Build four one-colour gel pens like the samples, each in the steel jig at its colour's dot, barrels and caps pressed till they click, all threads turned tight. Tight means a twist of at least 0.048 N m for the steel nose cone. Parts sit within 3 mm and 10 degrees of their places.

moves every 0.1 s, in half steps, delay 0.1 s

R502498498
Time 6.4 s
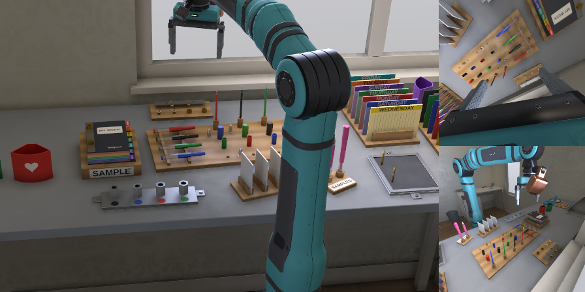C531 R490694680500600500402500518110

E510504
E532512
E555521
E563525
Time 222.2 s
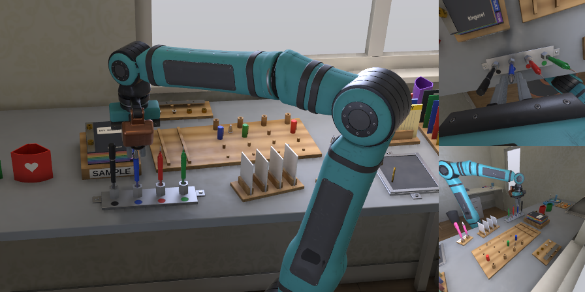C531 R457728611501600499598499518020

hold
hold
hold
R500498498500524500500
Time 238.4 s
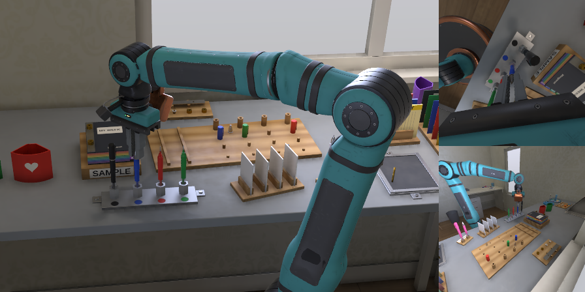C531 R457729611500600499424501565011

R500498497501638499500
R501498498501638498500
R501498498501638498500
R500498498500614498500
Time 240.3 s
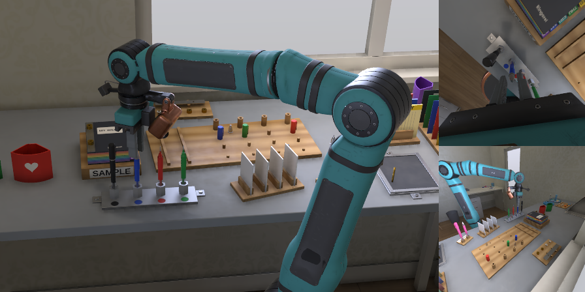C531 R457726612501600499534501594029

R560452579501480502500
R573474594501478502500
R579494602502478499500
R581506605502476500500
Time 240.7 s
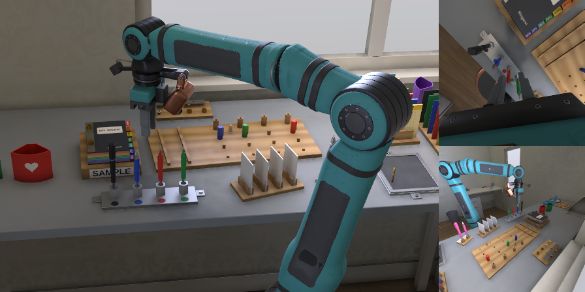C531 R465717623500600499525501597029

R580516605502476500500
R580522605502476500500
R580528604502478500500
R580532604502478500500
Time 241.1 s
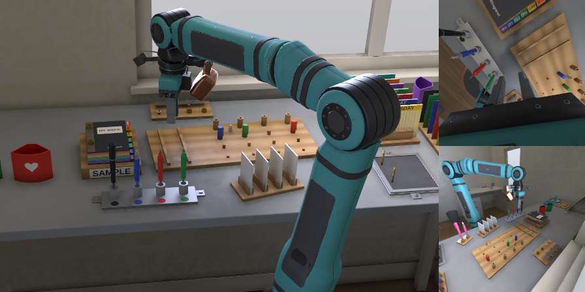C531 R477719638500600498513502599029

R578536604502478500500
R579540603504476498500
R577544601502476498500
R576550598502476498500
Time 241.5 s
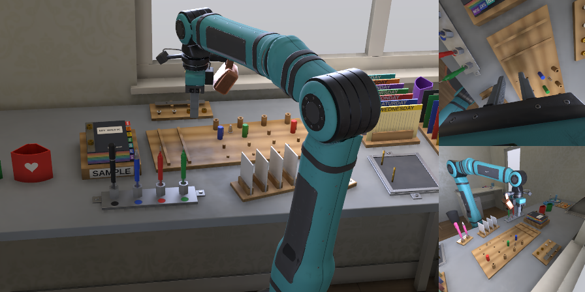C531 R491725658499600499498501600029

R573558594502478500500
R566566587502478500500
R548570563502482500500
R529566535502488498500
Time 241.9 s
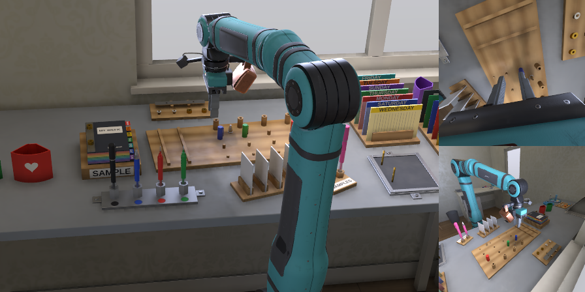C531 R503734674499600499484501599029

R514546513
R505524503
hold
hold
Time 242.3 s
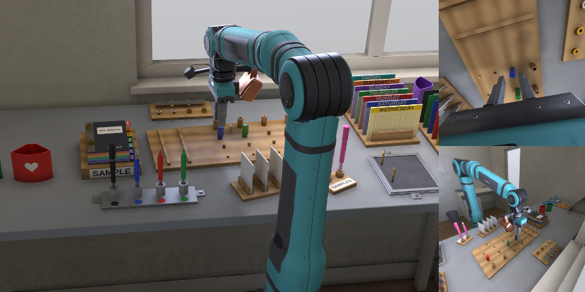C531 R507743679500600500479500598029

hold
hold
R500504498
R502514498
R502528498
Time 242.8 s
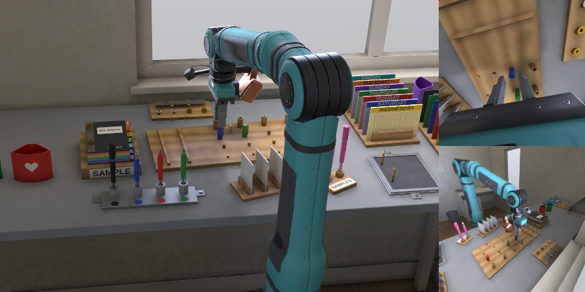C531 R507744679500600500479500598029

R502536498
R501536496
R500528498
R500518498
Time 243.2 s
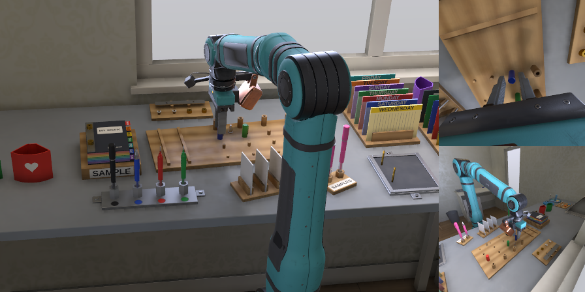C531 R507750679500600500479500598029

R500510498
R500504498
hold
hold
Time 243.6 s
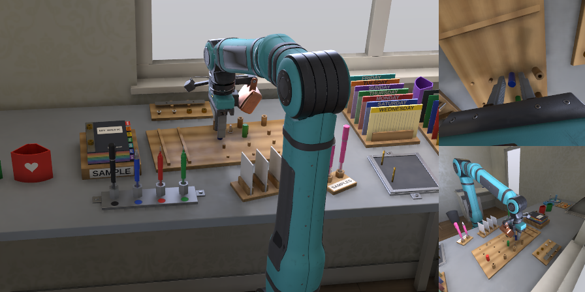C531 R507752679500600500479500598029

R500498498500500500472
hold
hold
hold
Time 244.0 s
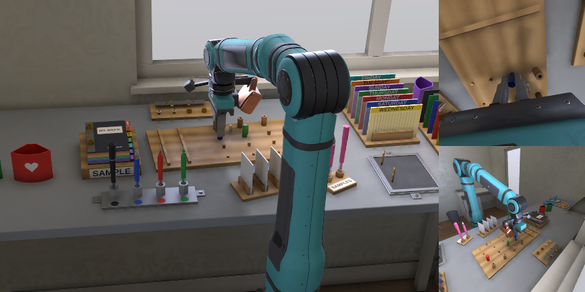C531 R507752679500600500479500598014

R502498498
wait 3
R500474498
R499446496
R486418479
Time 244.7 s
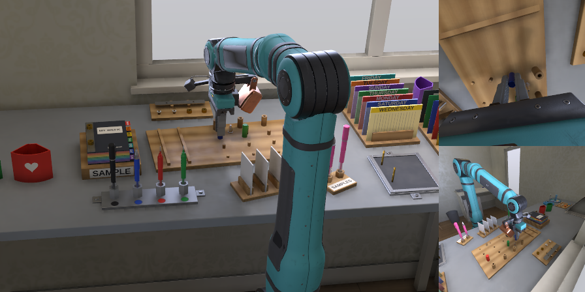C531 R507751679500600500479500598014

R471406455
R451408432500502502500
R440416416
R432426406500504502500
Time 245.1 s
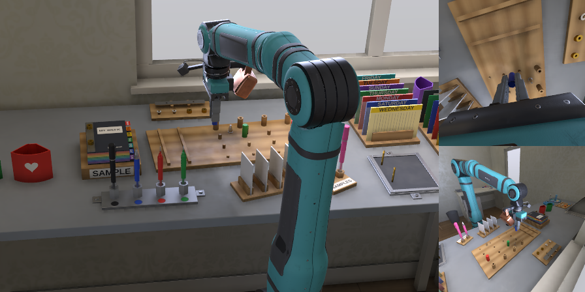C531 R502736672500600500480500598014

R429434400
R427440398
R426444396500502502500
R425446394
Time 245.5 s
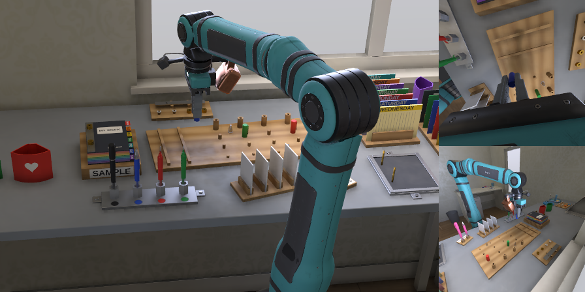C531 R490725656500600501481499598014

R422450394500504502500
R422452392
R422456393
R421460391498502502500
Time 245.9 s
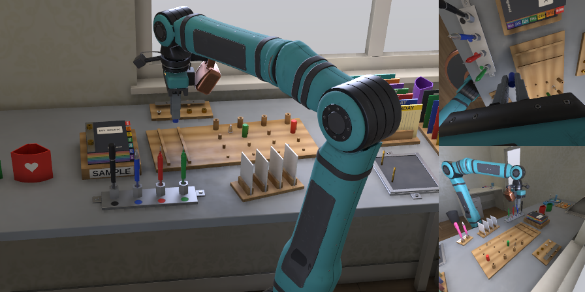C531 R477717638500600501483499599014

R419464389
R419476389498504502500
R422490394
R440516418
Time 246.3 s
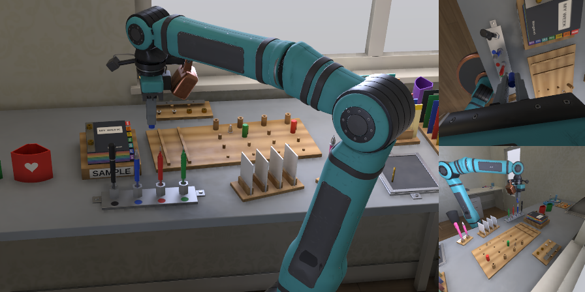C531 R463711620499600501485499599014

R461536448
R482534473
R494522489
R499506496
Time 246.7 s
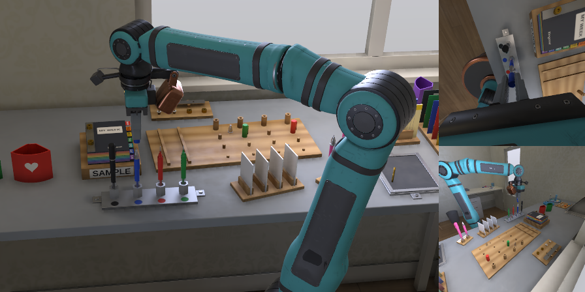C531 R457716611499600500485500599014

hold
hold
R500510498
R498522498
R498532498
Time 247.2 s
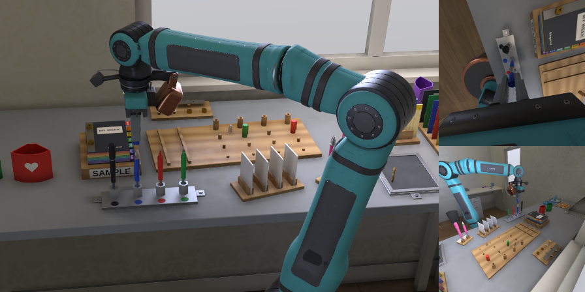C531 R457717611499600500485500599014

R500534498
R500530498
R500526498
R500524498
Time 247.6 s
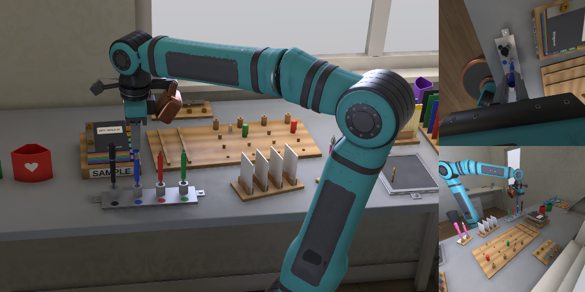C531 R457722612499600500485500599014

R500520498
R500516498
R500514498
hold
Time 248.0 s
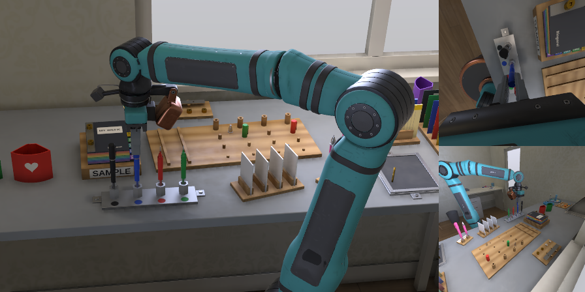C531 R457726612499600500485500599014

hold
hold
R500504498
R500496498
R500494498
hold
hold
R500494498502502502511
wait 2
